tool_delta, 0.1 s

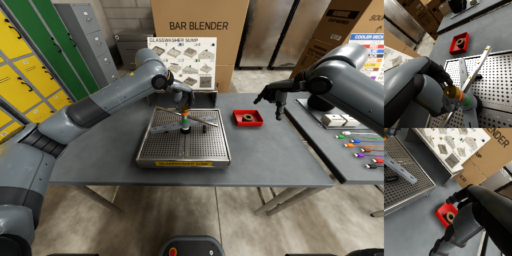R 299 301 415, 0 100 1, -32 -1 95, 69, tips 17 -13 122, 29 101 125, 6 44 75, -13 40 67. L -35 330 459, 0 100 1, -79 1 -62, 31, tips 21 -24 124, 26 -72 125, 6 -69 125, -14 -43 56. Base. Head 0 45. Camera 554, 0 71 71, 100 0 0

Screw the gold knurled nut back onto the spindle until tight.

R500500500500500500501t500500500i501503499m500500499r500500500 L500500500500500500524t497514500i501487500m500483499r500503506 B500500500 E501500
